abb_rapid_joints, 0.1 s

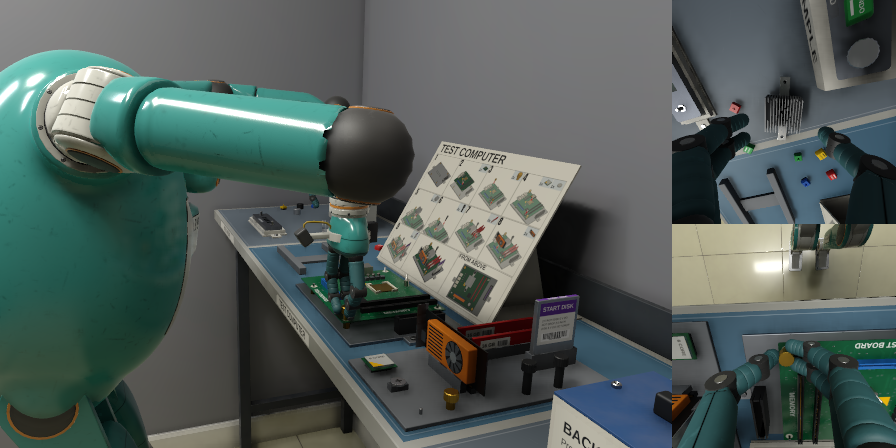R joints 76 67 -69 126 -98 85 166, 359 -192 894, 0 -1 -100, -1 100 -1, 8, tips 0 -13 146, 12 10 146, -12 14 146. L joints 83 68 -72 69 -86 86 0, 554 396 938, -1 1 -100, 94 -33 -1, 75, tips 0 47 145, 12 -46 146, -12 -46 147. Torso joints 475. Base. Camera 45 -966 1223, 35 91 -23, 94 -35 2
T_ROB_R: MoveAbsJ [75.5,66.7,-69.2,126.4,-97.5,84.6,165.7], vmax, fine, tool0;
T_ROB_R: g_MoveTo 7.6;
T_ROB_R: Set_thumb [0.0,-13.0,145.7];
T_ROB_R: Set_index [11.5,9.7,146.3];
T_ROB_R: Set_middle [-11.5,13.6,146.4];
T_ROB_L: MoveAbsJ [83.2,68.1,-71.9,69.4,-86.0,85.9,-0.2], vmax, fine, tool0;
T_ROB_L: g_MoveTo 75.4;
T_ROB_L: Set_thumb [0.0,46.7,145.5];
T_ROB_L: Set_index [11.5,-46.0,146.5];
T_ROB_L: Set_middle [-11.5,-45.6,147.0];
Set_torso [474.7];
Set_base [0.0,0.0,0.0];

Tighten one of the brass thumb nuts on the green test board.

T_ROB_R: MoveAbsJ [75.9,66.6,-69.5,126.5,-97.4,84.6,154.9], vmax, fine, tool0;
T_ROB_R: g_MoveTo 10.4;
T_ROB_R: Set_thumb [0.0,-15.0,145.7];
T_ROB_R: Set_index [11.5,11.7,146.3];
T_ROB_R: Set_middle [-11.5,15.6,146.4];
T_ROB_L: MoveAbsJ [83.2,68.0,-71.9,69.4,-86.0,85.8,-0.2], vmax, fine, tool0;
T_ROB_L: g_MoveTo 75.8;
T_ROB_L: Set_thumb [0.0,46.5,145.4];
T_ROB_L: Set_index [11.5,-45.4,146.9];
T_ROB_L: Set_middle [-11.5,-45.5,146.9];
Set_base [0.0,-0.1,0.0];
